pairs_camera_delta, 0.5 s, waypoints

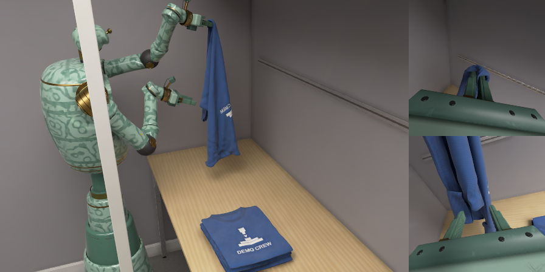R -63 -173 1855, 90 19 39, 30 37 -88, 55. L 24 -520 1748, 77 2 64, 60 30 -74, 6. Base. Camera 1072, -4 -91 -41

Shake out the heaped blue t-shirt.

R: position x=+9 y=-2 z=+21 rotation rx=+1.2 ry=+11.1 rz=+3.2 | L: position x=+0 y=+0 z=+0 rotation rx=+0.0 ry=+0.1 rz=-0.1 grip=+1 | base forward=+0 left=+0 turn_left=+0.0
